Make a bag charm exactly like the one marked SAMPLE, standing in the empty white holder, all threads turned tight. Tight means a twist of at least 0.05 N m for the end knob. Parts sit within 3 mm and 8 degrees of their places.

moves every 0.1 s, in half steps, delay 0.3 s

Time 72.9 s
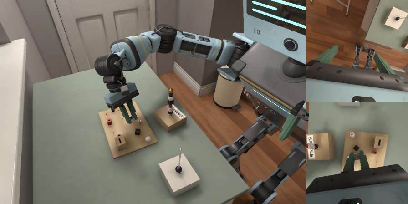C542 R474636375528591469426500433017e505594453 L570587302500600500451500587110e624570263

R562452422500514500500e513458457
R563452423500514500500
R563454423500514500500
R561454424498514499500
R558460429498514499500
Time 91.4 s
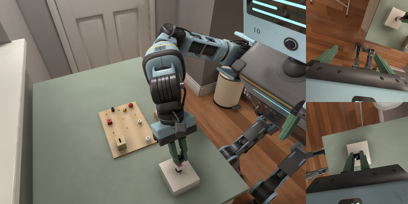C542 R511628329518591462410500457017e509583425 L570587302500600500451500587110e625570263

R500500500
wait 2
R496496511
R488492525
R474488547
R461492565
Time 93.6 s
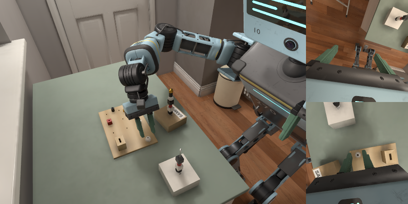C542 R487641364518591462409500458031e505594456 L570587302500600500451500587110e625570263

R500532500
R500534500e499508502
R500530500
R502520501
R500512500
R500504500
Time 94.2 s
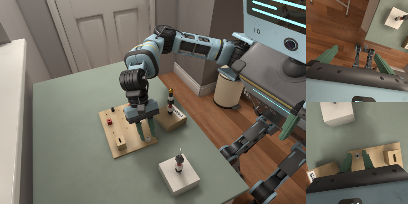C542 R487648364518591462409500458031e505596456 L570587303500600500451500587110e625569263

R500502500
R500500500500500500469
R500500500
hold
hold
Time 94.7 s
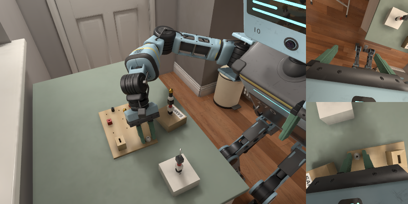C542 R487650364518591462409500458031e505597456 L570587302500600500451500587110e625570263

hold
hold
R501486498
R504470493
R514452478
R528442463
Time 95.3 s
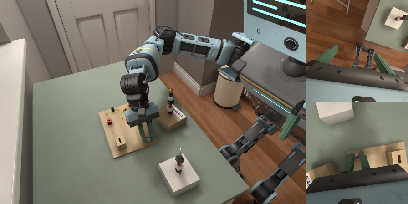C542 R487650364518591462409500458019e505597456 L570587302500600500451500587110e625569263

R535434449
R539434442e507460451
R543432439e509458446
R547432437e511462442
R545432436e515462440
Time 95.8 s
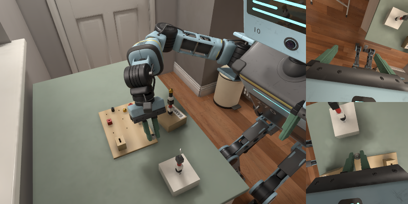C542 R493635355518591462409500458019e505591450 L570587302500600500451500587110e625569263

R544436437e519460437
R543440439
R540448444498498499500
R532468454
R523486467
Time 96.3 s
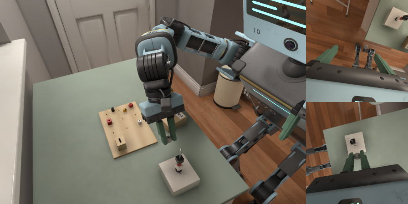C542 R506616336518591462409500458019e510579431 L570587302500600500451500587110e625570263

R512498482
R503504495
hold
R499504502
hold
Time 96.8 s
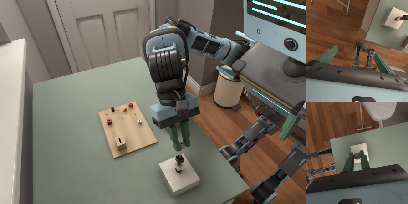C542 R512611329518591462410500457019e512576424 L570587302500600500451500587110e625570263

R498502499
hold
hold
R502508501
R502516501
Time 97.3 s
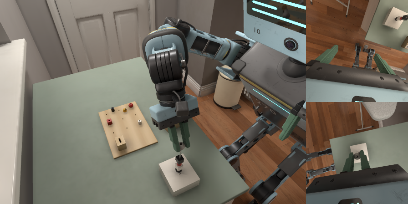C542 R511612329519590462410500457019e512577424 L570587302500600500451500587110e625570263

R500524500
R498530499502500501500
R500538500
R500540500
R499530502
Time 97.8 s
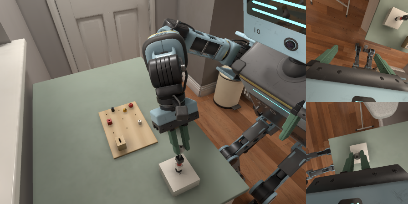C542 R511616329518591462410500457019e511578424 L570587302500600500451500587110e625570263

R499520502
R500510500
R501504498500500500510
Re503494499
R502502501
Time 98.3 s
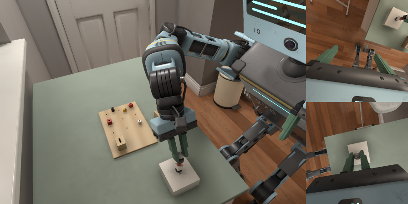C542 R511624329518591462410500457019e510582425 L570587302500600500451500587110e625570263

hold
hold
hold
R490496513
R482494529
R464496553500498500500
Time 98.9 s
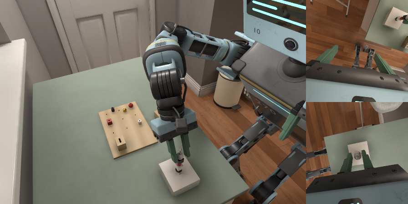C542 R512624329518591462410500457029e510581425 L570587302500600500451500587110e625570263

R449502572500496500500
R436508583500496500500e488514571
R430512585500494500500e491516566
R428514584500494500500e493522562
R429518582500494500500e494526556
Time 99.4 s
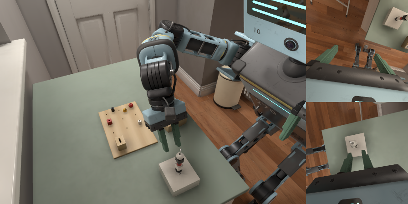C542 R504624339518591462410500456029e508583435 L570587302500600500451499587110e625570263

R429516582500496500500e498522554
R429516582500496500495e498520545
R428516584502494501500e498520536
R429520582503494499500e501518530
R428518581500494500500
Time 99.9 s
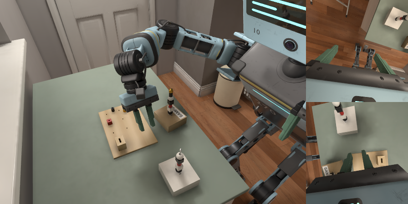C542 R486628362520591463412500452029e506589451 L570587302500600500451500587110e625570263

R429516582500494500500
R432518581500494500500
R431518579
R435520572502496501500
R444520565502496501500
